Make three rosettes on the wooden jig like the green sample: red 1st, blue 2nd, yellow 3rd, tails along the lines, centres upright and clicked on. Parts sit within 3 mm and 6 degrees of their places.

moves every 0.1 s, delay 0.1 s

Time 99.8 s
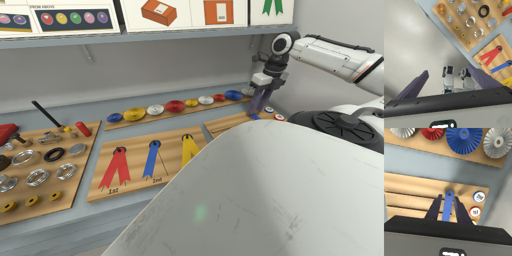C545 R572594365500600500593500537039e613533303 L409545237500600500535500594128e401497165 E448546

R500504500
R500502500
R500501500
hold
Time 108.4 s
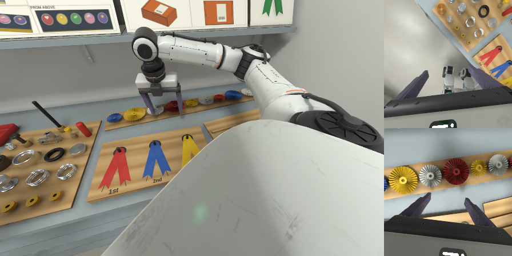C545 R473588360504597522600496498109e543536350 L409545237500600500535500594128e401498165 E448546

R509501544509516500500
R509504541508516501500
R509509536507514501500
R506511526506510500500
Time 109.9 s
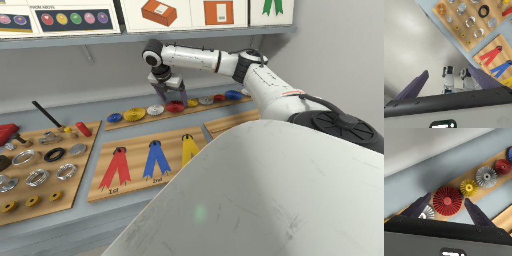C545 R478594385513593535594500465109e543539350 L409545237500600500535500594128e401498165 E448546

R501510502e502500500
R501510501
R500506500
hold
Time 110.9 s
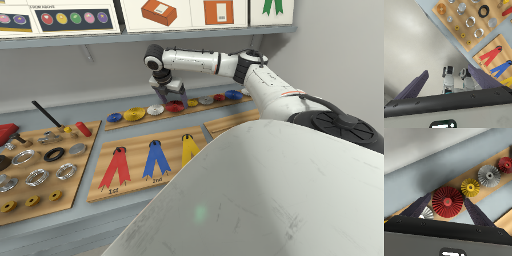C545 R478598385513593535594500465101e544540350 L409545237500600500535500594128e401497165 E448546

hold
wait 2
R500491499
R498482498
R493477491500498500500
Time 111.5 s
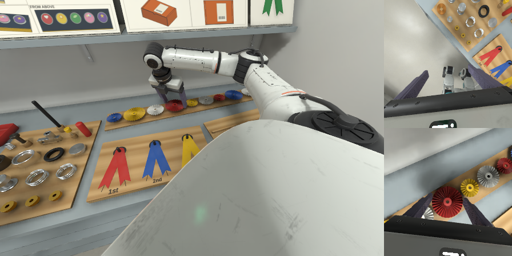C546 R478595385513593535594500465099e544539350 L409545237500600500535500594128e401497165 E448546

R488479481500497500500
R482485471500497500500
R476492463500496500500
R473497459500496499500e476492499 Le500500499
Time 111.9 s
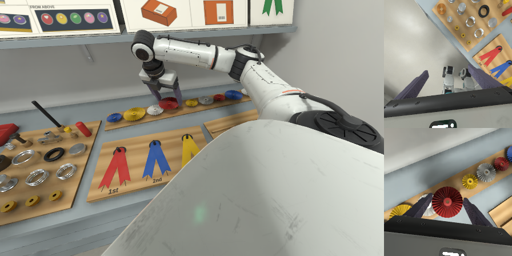C545 R472588375511593536595501469099e540537350 L409545237500600500535500594128e401497165 E448546

R473500457500496499500e473485497
R472499457500495500500e474482496
R472500457499495501500e471484494
R472500457499495501500e469485492
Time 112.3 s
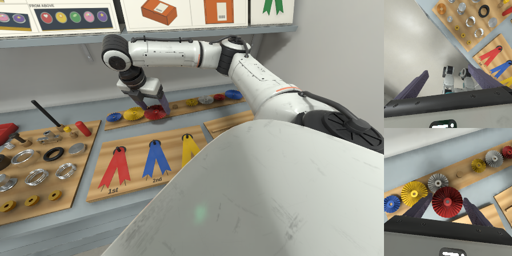C546 R460587356509592537597500476099e528532349 L409545237500600500535500594128e402498165 E448546

R473501457499495500500e469485490
R472500457499495500500e467483487
R473500457499496500500
R472500457500496500500e465489482
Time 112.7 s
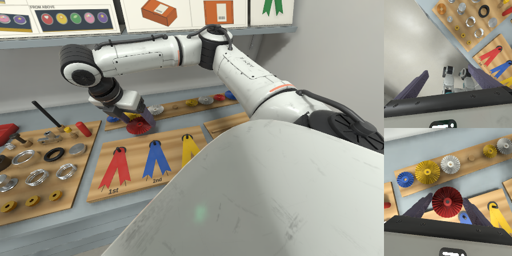C545 R448587337507593537599500483099e514525344 L409545237500600500535500594128e401498165 E448546

R473501458500495500500e467487480
R476502464500496501500e472494482
R481505471499497501500e477501485
R488507481499498500500e485502490
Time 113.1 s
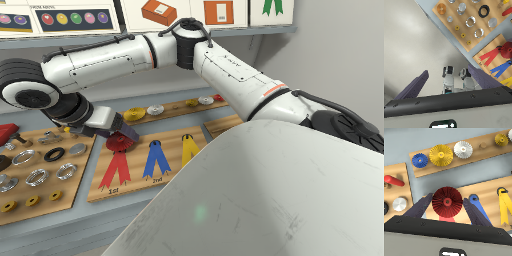C545 R437588320504592538599500489099e499521336 L409545237500600500535500594128e402497165 E448546

R494507490
R498506496
R499504499
R500502500
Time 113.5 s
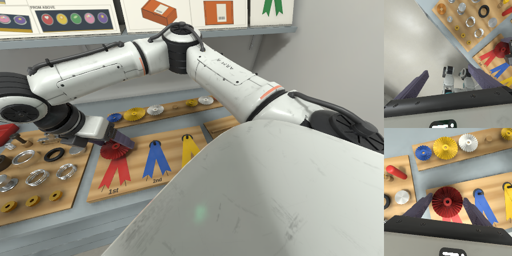C545 R435591316504593537600500490099e494522333 L409545237500600500535500594128e401498165 E448546

R500501501500499500500
hold
R500501500
hold
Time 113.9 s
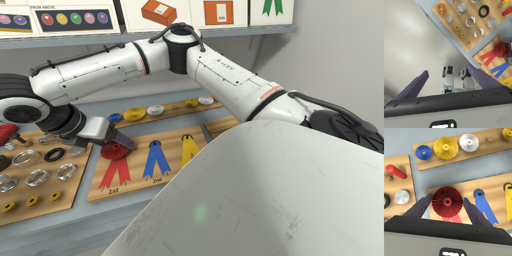C545 R434591316504593537600500491099e494522333 L409545237500600500535500594128e401498165 E448546

hold
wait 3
R500502500
R500504500
R500506500
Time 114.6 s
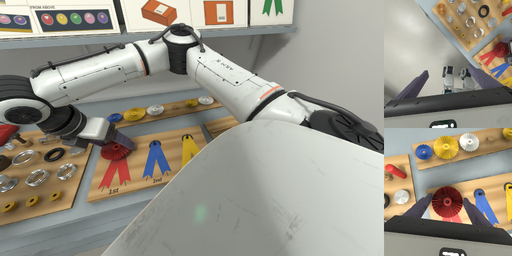C545 R434592316504593537600500491099e494523333 L409545237500600500535500594128e401498165 E448546

R500506500
R500506500
R500505500
R500505500
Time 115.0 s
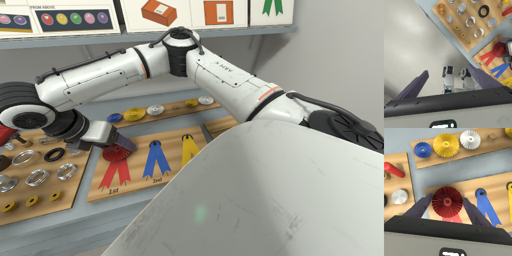C545 R434595316504593537600500491099e494524333 L409545237500600500535500594128e401498165 E448546

R500506500
R500506500
R500505500
hold
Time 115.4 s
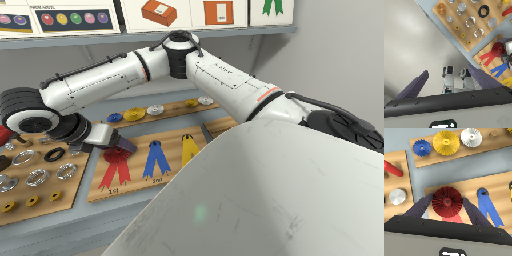C545 R434597316504593537600500491099e494525333 L409545237500600500535500594128e401498165 E448546

hold
hold
R500500500500500500510
hold
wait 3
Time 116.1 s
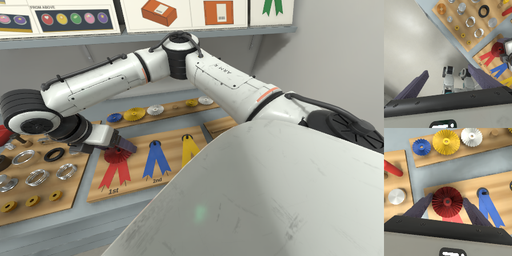C545 R434597316504593537600500491103e494526333 L409545237500600500535500594128e401498165 E448546

hold
R501496500
R501487501
R505480504500501500500
